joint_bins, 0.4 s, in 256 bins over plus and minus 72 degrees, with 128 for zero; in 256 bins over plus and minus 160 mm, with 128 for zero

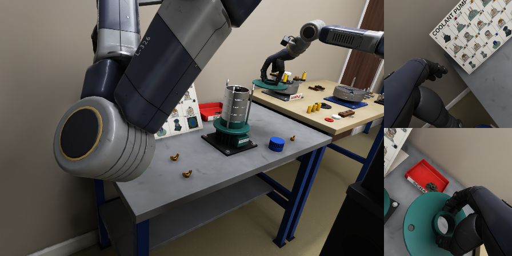R joints 68 63 -86 91 54 -57 15, 548 -306 253, 1 0 -100, 99 16 1, 42, tips 14 19 124, 24 75 125, 6 76 125, -10 43 56, -22 42 51. L joints 92 41 -67 127 47 -95 8, 383 329 336, 0 0 -100, -100 0 0, 96, tips 15 12 123, 21 -106 124, 4 -106 125, -13 -107 122, -28 -104 102. Torso joints 708. Base. Camera -221 424 491, 81 -40 -43, -41 -91 8

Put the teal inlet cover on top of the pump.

115 134 133 143 121 112 153 69 128 130 126 128 126 128 128 126 127 128 128 128 128 128 128 128 128 128 128 128 128 128 255 128 128 128 128 128 128 128 128 128 128 128 128 128 128 128 128 128 128 128
